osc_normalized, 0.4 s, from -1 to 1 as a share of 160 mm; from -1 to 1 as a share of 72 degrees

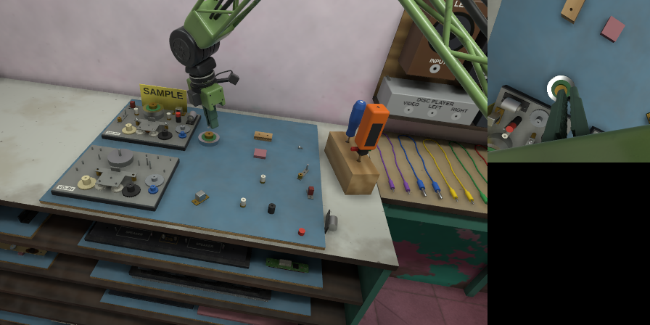R 944 -162 66, -12 -16 -98, -95 31 7, 8. Base. Camera 437 417 556, 44 -65 -62, -79 -61 8

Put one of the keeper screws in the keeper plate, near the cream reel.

[0.153, 0.527, 0.027, -0.201, 0.117, 0.115, 1.00, 0.000, 0.000, 0.000]
